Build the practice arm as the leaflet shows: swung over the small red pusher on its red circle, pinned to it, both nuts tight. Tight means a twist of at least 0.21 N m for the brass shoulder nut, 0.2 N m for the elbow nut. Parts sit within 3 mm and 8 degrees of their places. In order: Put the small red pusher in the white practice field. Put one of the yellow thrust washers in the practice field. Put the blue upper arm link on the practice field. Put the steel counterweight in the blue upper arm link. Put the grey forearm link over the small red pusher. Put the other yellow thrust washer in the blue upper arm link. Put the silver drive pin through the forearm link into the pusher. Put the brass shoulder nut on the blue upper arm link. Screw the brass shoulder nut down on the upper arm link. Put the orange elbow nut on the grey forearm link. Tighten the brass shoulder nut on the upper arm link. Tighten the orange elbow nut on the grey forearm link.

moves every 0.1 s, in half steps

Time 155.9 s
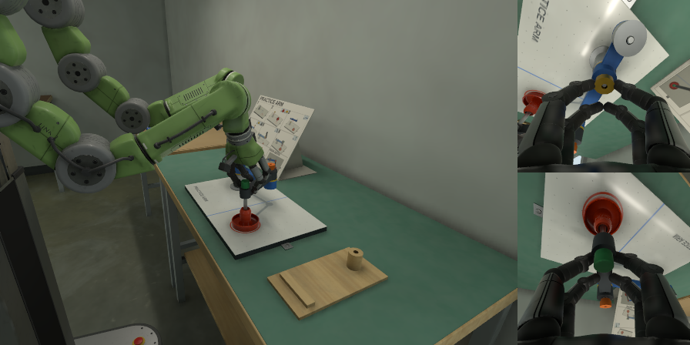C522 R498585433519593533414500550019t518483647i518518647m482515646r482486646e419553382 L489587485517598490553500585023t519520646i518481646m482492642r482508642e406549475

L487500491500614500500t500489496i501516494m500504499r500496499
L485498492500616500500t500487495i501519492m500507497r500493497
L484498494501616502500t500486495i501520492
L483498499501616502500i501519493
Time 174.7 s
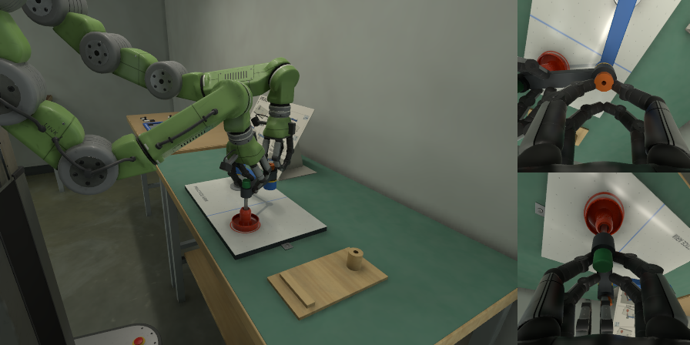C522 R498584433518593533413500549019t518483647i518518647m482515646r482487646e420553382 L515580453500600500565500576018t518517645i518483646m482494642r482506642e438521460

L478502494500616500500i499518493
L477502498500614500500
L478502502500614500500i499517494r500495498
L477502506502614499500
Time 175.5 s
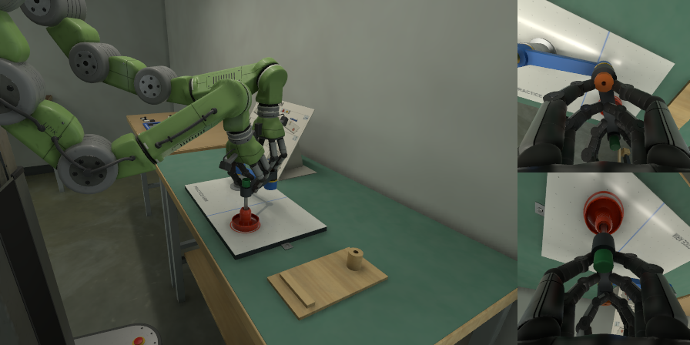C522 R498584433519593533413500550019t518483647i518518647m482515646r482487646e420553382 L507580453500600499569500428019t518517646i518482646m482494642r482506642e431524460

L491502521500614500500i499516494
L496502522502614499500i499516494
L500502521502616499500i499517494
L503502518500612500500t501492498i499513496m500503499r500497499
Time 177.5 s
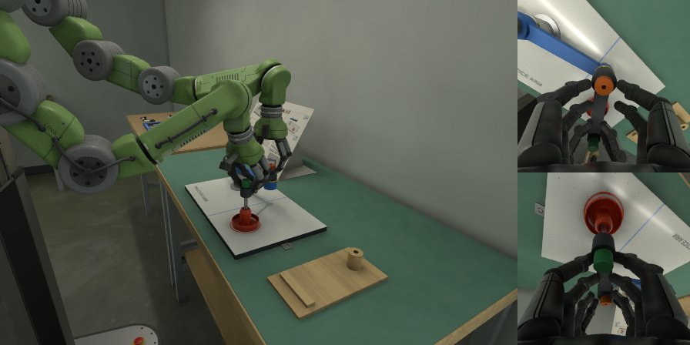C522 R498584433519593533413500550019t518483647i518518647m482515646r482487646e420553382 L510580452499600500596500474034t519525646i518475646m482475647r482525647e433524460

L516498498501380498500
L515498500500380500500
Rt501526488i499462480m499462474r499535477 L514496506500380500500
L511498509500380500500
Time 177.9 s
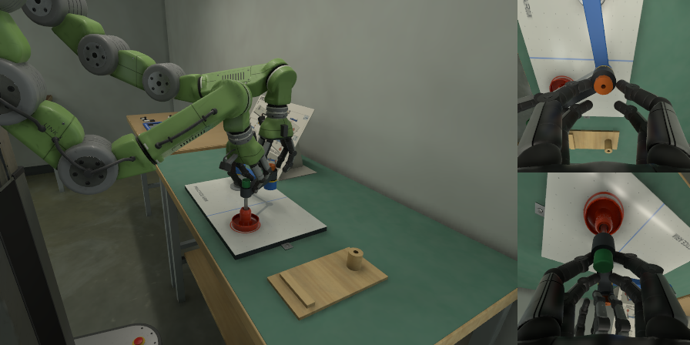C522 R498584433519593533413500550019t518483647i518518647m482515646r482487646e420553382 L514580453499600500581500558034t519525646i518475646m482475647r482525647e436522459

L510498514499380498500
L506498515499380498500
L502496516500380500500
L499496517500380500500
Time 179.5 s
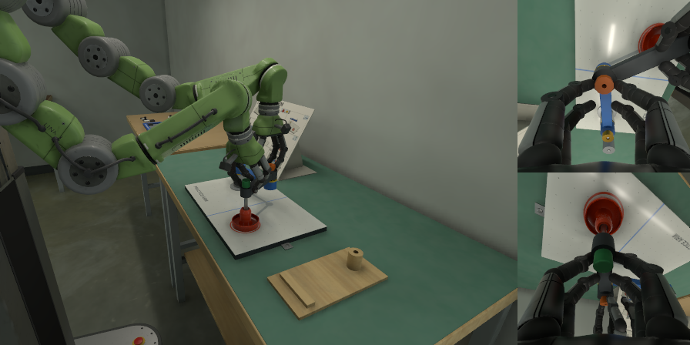C522 R498584433519593533413500550019t519483647i518518647m482515646r482486646e420553382 L508580460500600500418500443025t519521646i518480646m482481647r482519647e432530463

Lt500496500
Lt500496499i500506498m500506498r500494498
L498498501500506500500t500487495i500520492m500519492r500481492
L502498501500530500500t500479490i500531485m500528485r500471485
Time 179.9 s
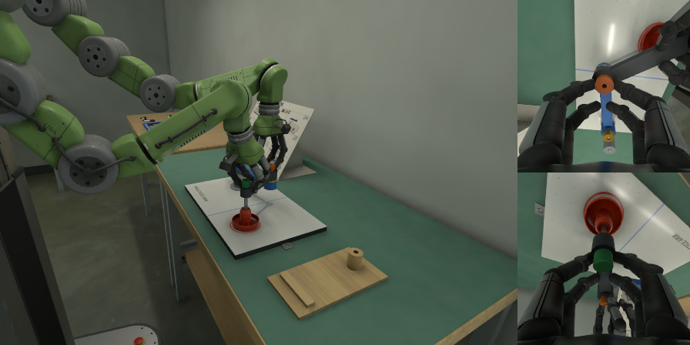C522 R498584433519593533413500550019t519483647i518518647m482515646r482486646e420553382 L509580460500600500416500446020t519519646i518482646m482493643r482507643e432530463

L507498502500558500500t500480491i500528486m500522488r500478488
L511496503500588500500t500481492i500526488m500515493r500485493
L513496503500610500500t500483494i500524490m500512495r500488495
L516496498500618500500t500484494i500522491m500511496r500489496
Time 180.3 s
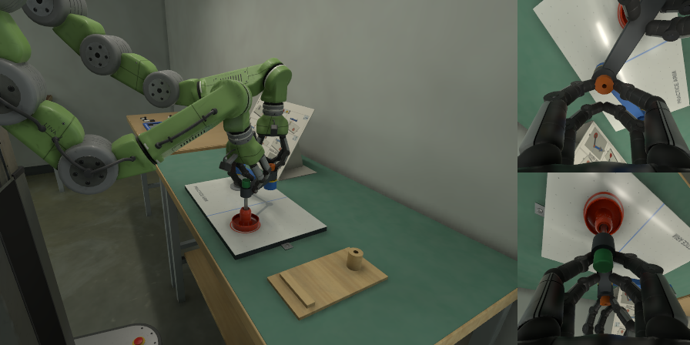C522 R498584433519593533413500550019t519483647i518518647m482515646r482486646e420553382 L512580461500600500401500512020t519518646i518483646m482494642r482505643e434527464

L515496494500620500500t500485494i500521491m500510495r500490495
L512498490499620498500t500486495i500519492m500508496r500492496
L511498487499620498500t500488496i500517494m500505498r500495498
L506498484500620500500t500489496i500515494m500504498r500496498
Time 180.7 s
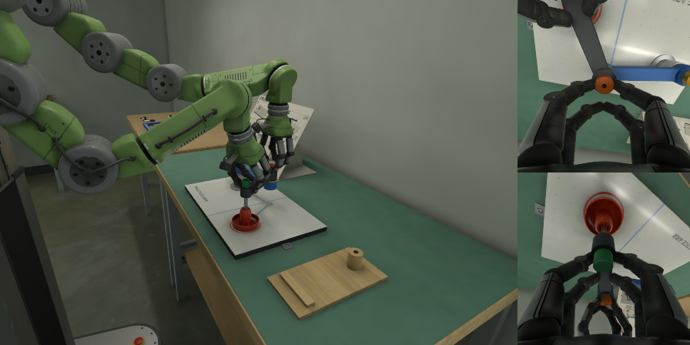C522 R498584433519593533413500550019t519483647i518518647m482515646r482486646e420553382 L515580459500600500446500584020t519519647i518483646m482494643r482506643e437523463

L503498482500620500500t499490497i500514496m500503499r500497499
L500498484499620498500t499491497i500513496m500502499r500498499
L495498483499618498500i500512496m500501499r500499499
L491498482500618500500t500493498i500512496m500501500
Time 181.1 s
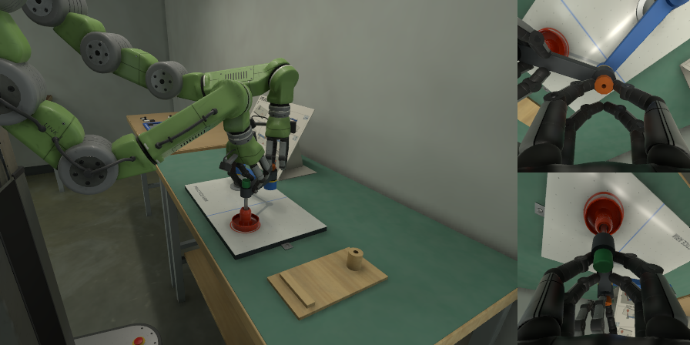C522 R498584433518593533413500550019t519483647i518518647m482515646r482486646e420553382 L515580455500600499531500595021t518518647i518482647m482493643r482507643e438521461

L489498482500620500500i500511496m500499500r500501500
L486498485500620500500t500494498i500510497
L483498490500620500500
L479500493500620500500m500499501e485514498
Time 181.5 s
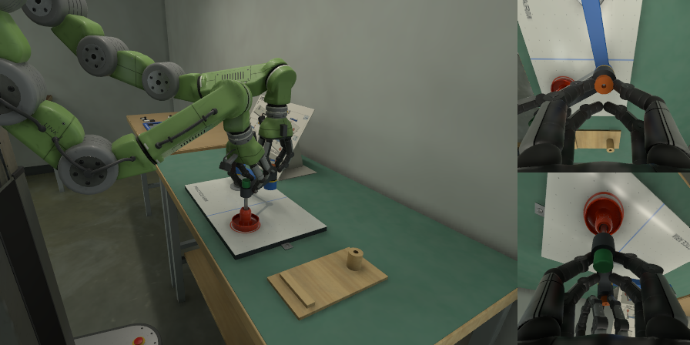C522 R498584433518593533413500550019t519483647i518518647m482515646r482486646e420553382 L513580452500600499593501536021t518519647i518481647m482492643r482508643e436522460

L479500498500620500500e485516500
L478500502500620500500
L481500505500620500500m500501500
L482500509500620500500
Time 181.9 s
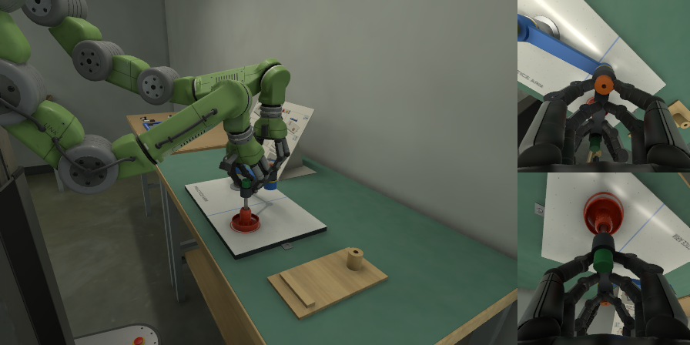C522 R498584433519593533413500550019t519483647i518518647m482515646r482486646e420553382 L509580452500600500587500451021t518519647i518481647m482492644r482507643e433525460

L483500513500620500500
L485500514500620500500
L490500517500620500500t500494498i500509497m500499500r500501501
L495500518500622500500
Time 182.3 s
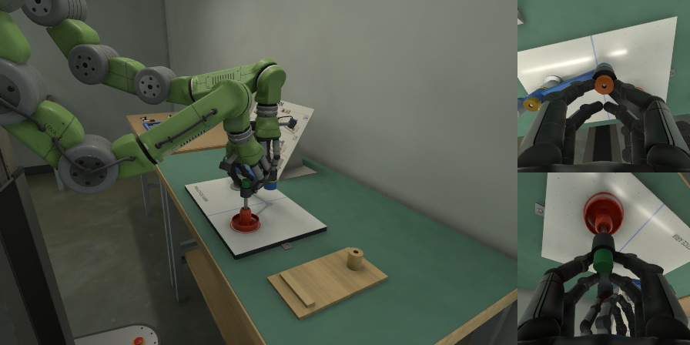C522 R498584433519593533413500550019t519483647i518518647m482515646r482486646e420553382 L507580456500600500517500402021t518519647i518482647m482492644r482508644e430525461

L497500518500618500500t500496498i500507498
L500498515500600500500t500498500i500502500m500501500r500500499
L501498512500578500500t500501500i500499500m500501500
L500498506500544500500t500501500i500498500m500499500r500501499
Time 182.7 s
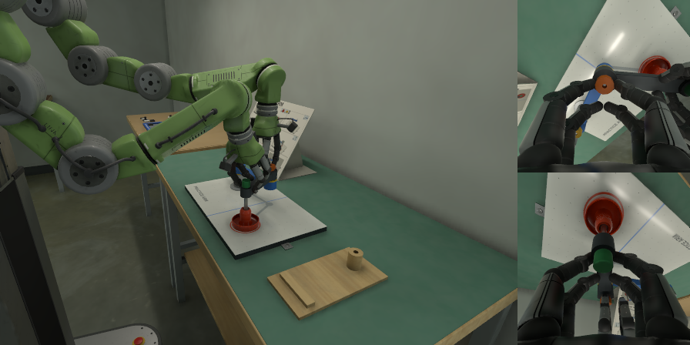C522 R498584433518593533413500550019t519483647i518518647m482515646r482486646e420553382 L507580459500600500452500412024t518521647i518481647m482492644r482508643e430522462

L498500501500516500500t500501500i500498500m500497500r500502500
Lt500502500i500498500m500496500r500503501
L498498499500494500500t500505500i500494500m500491501r500509502
L495498495500470500500t500505500m500488502r500512503
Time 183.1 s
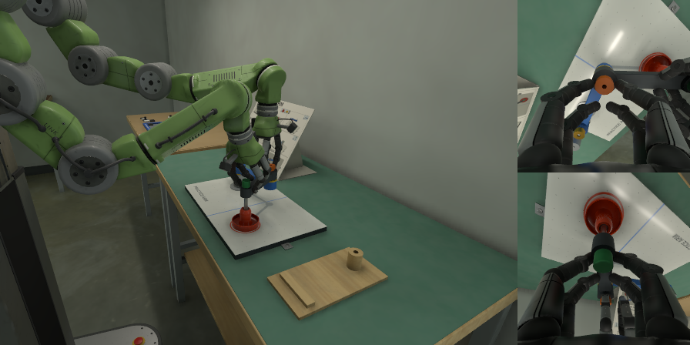C522 R498584433518593533413500550019t519483647i518518647m482515646r482486646e420553382 L507580459500600500453500411032t518524647i518477647m482486645r482514644e430522463

L493498491500440500500t500502500i500497500m500489502r500512502
L494498485500410500500m500492501r500508501
L497498482500390500500r500505501
L501498481500382500500
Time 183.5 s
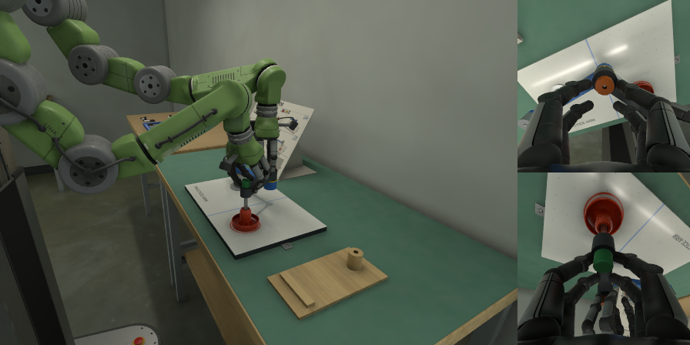C522 R498584433518593533413500550019t519483647i518518647m482515646r482486646e420553382 L507581456499600500520500402034t518525647i518475647m482476646r482524646e430524461

L503498481500380500500
L506498484500380500500t500500499r500501500
L511498487502380499500m500499501
L514498490502380499500
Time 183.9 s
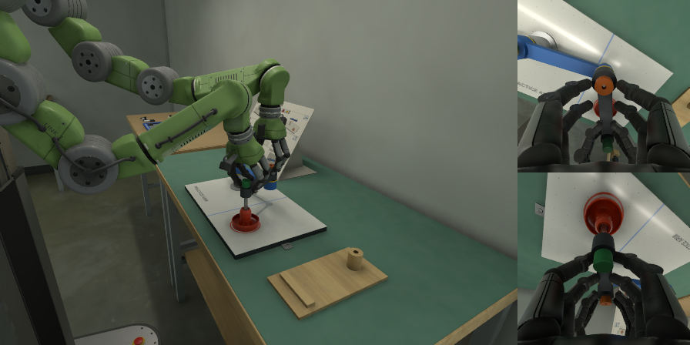C522 R498584433518593533413500550019t519483647i518518647m482515646r482486646e420553382 L509581452499600500589501454034t518525646i518475647m482475647r482525647e432525460

L515498494499380498500
L514498498499380498500
L515498502500380500500
L514496504500380500500
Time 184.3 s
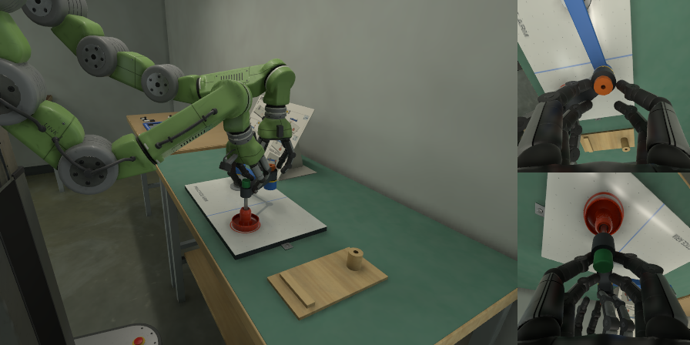C522 R498584433518593533413500550019t519483647i518518647m482515646r482486646e420553382 L513581452500600500592501539034t518525646i518475647m482475647r482525647e436523459

L513496509500380500500
L510498514499380498500
L507498517501380498500
L500498516500380500500
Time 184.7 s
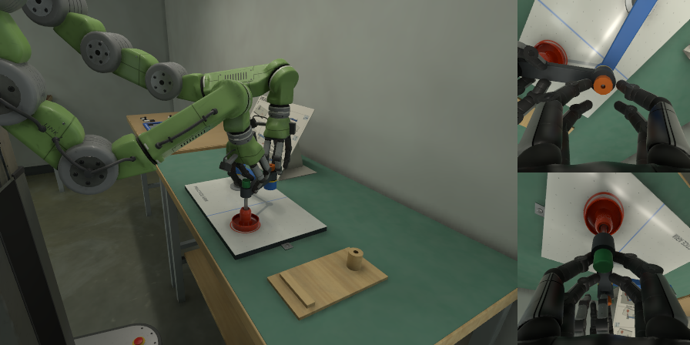C522 R498584433518593533413500550019t519483647i518518647m482515646r482486646e420553382 L515581455500600500528500596034t518525646i518475647m482475647r482525647e438522461

L499496517500380500500
L495498518500380500500
L490500517500380500500
L488498516500380500500
